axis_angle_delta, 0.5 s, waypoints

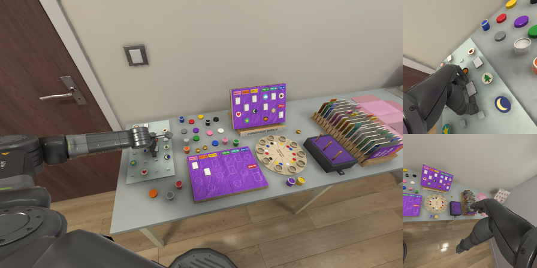R 365 -318 583, 0 0 -100, 100 0 0, 96, tips 15 -12 123, 21 106 124, 4 106 125, -13 107 122, -28 104 102. L 458 415 12, -2 -1 -100, -85 -53 2, 24, tips 17 -20 107, 16 -74 107, 6 -43 75, -10 -40 66, -21 -39 60. Base. Head 20 46. Camera 74 29 643, 64 24 -72, 35 -94 -1

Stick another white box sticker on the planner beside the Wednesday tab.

right position: 0.0 0.0 0.0; rotation: 0.98 0.22 -0.01 0.1
left position: 0.1 -0.1 0.1; gripper: 1.8; thumb: 0.0 -0.4 0.0; index: 0.0 0.5 0.0; middle: 0.0 0.0 0.0; ring: 0.0 0.0 0.0; little: -0.1 0.0 -0.1
base: 0.0 0.0 0.0
